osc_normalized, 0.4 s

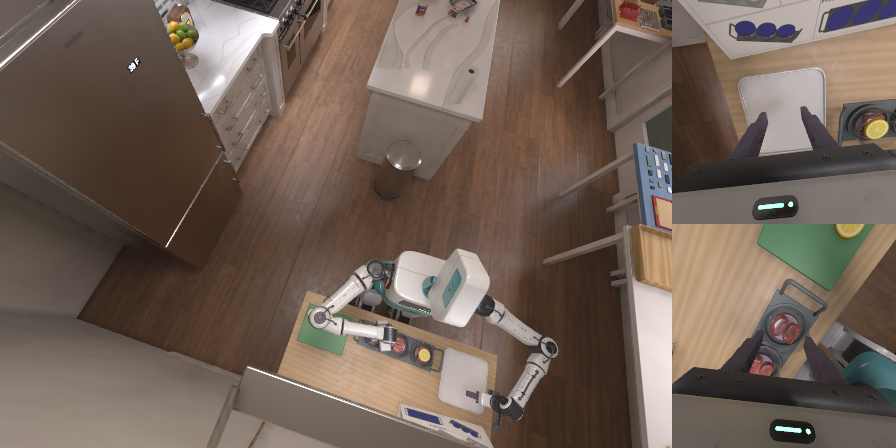R 287 -112 197, 0 1 -100, -94 -34 -1, 76. L 410 398 212, -1 0 -100, -1 -100 0, 62. Base. Camera 397 -417 1704, -38 -4 -92, -28 96 8

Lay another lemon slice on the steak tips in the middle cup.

[-0.031, -0.610, -0.003, 0.000, 0.000, 0.000, -0.19, 0.000, 0.000, 0.000, 0.000, 0.000, 0.000, 0.03, 0.000, 0.000, 0.000]
